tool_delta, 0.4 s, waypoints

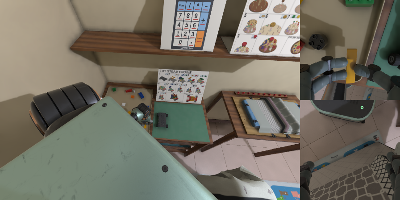R 275 998 -263, 0 100 0, 48 0 87, 126, tips 0 -75 146, 12 74 147, -12 74 147. L -40 841 336, 0 100 0, 100 0 6, 10, tips 0 15 130, 12 -12 130, -12 -12 131. Base. Head 44 56. Camera 1695, 0 83 56, 100 0 0

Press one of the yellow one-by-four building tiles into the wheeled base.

R500500500500500500500t500500500i500500500 L509540487499499593490t500492495i500505498m500507497 B500500500 E499500
